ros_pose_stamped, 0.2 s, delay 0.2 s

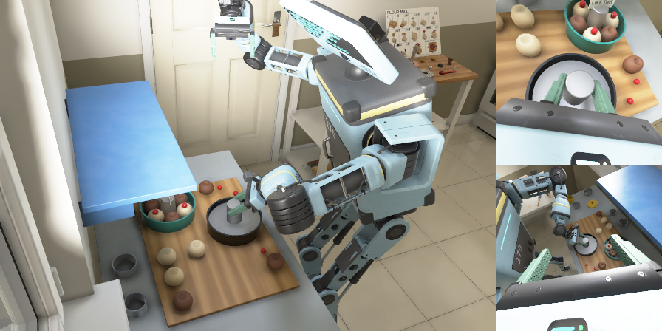R 420 -194 520, 3 82 -57, 100 -3 1, 110. L 436 59 98, 71 -18 -68, -24 -97 1, 47. Base. Camera 611 1079 1052, -16 -78 -60, -99 16 6
right_pose: {position: {x: 0.4199, y: -0.1940, z: 0.5204}, orientation: {x: -0.634, y: -0.619, z: -0.336, w: 0.319}}
right_gripper: {position: 0.1100}
left_pose: {position: {x: 0.4357, y: 0.0587, z: 0.0983}, orientation: {x: 0.910, y: -0.111, z: 0.395, w: 0.053}}
left_gripper: {position: 0.0467}
base: {forward: 0.0000, left: 0.0000, turn_left: 0.000}

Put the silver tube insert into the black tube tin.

right_pose: {position: {x: 0.4197, y: -0.1947, z: 0.5204}, orientation: {x: -0.634, y: -0.619, z: -0.337, w: 0.319}}
left_pose: {position: {x: 0.4344, y: 0.0622, z: 0.0859}, orientation: {x: 0.902, y: -0.108, z: 0.416, w: 0.049}}
left_gripper: {position: 0.0391}
base: {forward: -0.0002, left: -0.0001, turn_left: 0.000}
